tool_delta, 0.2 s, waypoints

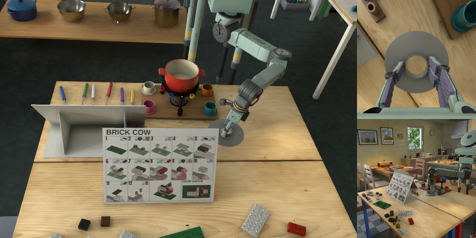R 311 1042 985, -16 98 8, 45 0 89, 57. Base. Camera 1139, 7 71 70, 100 -9 0

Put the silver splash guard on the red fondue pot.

R516503449500500500491 B500500500
